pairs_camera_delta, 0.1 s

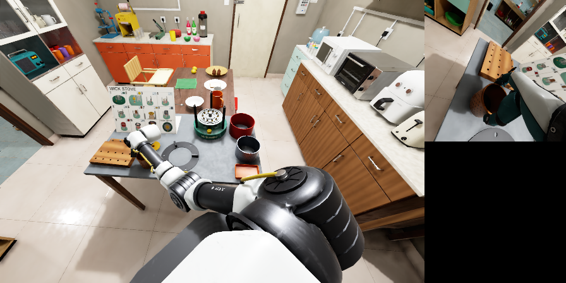R -371 79 771, -1 65 76, -95 -25 21, 69, tips 15 4 124, 24 89 125, 6 89 125, -10 40 62, -21 39 56. Base. Head -41 49. Camera 713, 0 -65 -76

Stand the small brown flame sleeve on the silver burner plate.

position x=+2 y=-19 z=-22 rotation rx=-0.1 ry=+0.7 rz=+0.8 grip=-15 thumb thumb_x=+1 thumb_y=+16 thumb_z=+0 index index_x=-1 index_y=-9 index_z=+0 middle middle_x=+0 middle_y=-9 middle_z=-1 ring ring_x=+0 ring_y=+0 ring_z=-3 little little_x=+0 little_y=+0 little_z=-2 | base forward=+0 left=+0 turn_left=+0.0
